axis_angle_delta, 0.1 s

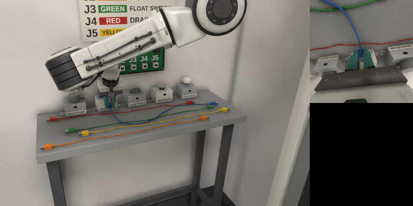R 827 141 900, 34 0 -94, 0 100 0, 17. Base. Camera -176 353 1371, 84 -36 -42, -38 -92 2

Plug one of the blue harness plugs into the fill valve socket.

position: 0.1 0.0 0.0; rotation: 0.01 0.99 -0.11 4.5; gripper: 0.0
base: 0.0 0.0 0.0
